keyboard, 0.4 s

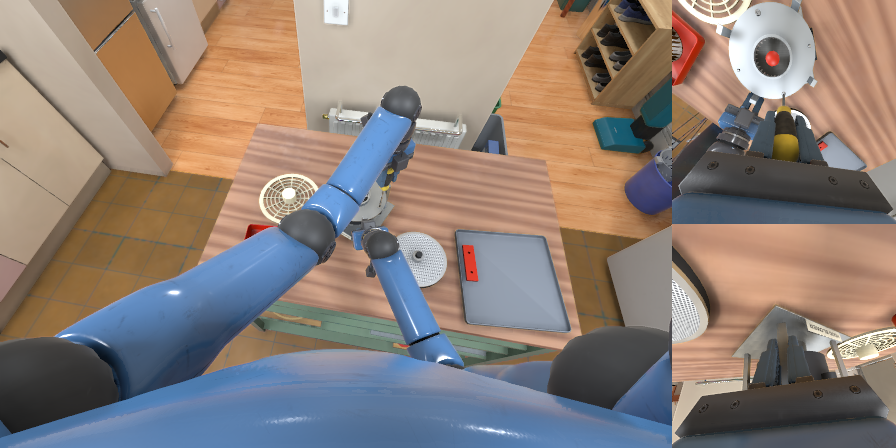R 84 822 430, -11 80 59, -98 0 -18, 15. L 130 628 487, 2 100 -1, 88 -1 47, 27. Base. Head -1 61. Camera 873, 0 87 49, 100 0 0

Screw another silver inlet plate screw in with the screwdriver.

R> x15 L> w1 q48 x26
